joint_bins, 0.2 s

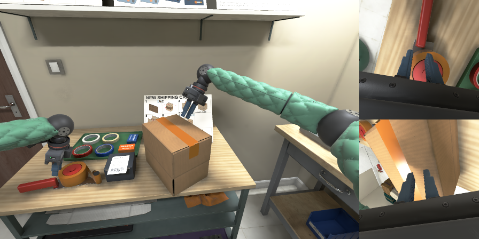R joints 90 28 -79 79 119 -91 -156, 851 -12 258, -31 44 -85, 41 -74 -53, 19. L joints 102 72 -108 113 80 -97 -33, 663 517 90, -8 31 -95, 96 27 0, 25. Torso joints 604. Base. Camera 155 6 574, 90 1 -44, 2 -100 0

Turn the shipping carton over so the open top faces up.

124 132 131 122 142 127 153 111 125 126 137 136 139 149 113 0 128 128 128 128
